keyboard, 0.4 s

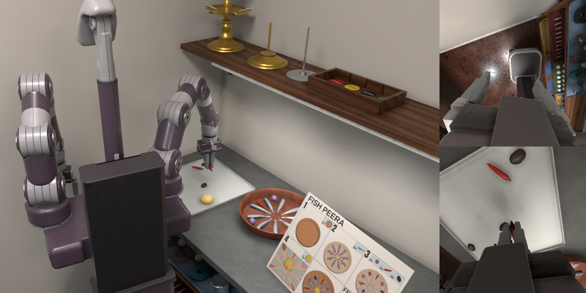R -19 1032 1700, 0 100 1, 92 0 40, 11. L -552 982 1363, 0 100 -1, 98 0 20, 94. Base. Camera 1118, 1 48 88, 100 -3 0

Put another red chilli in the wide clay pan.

R> d94 r1 s59 e28 x2
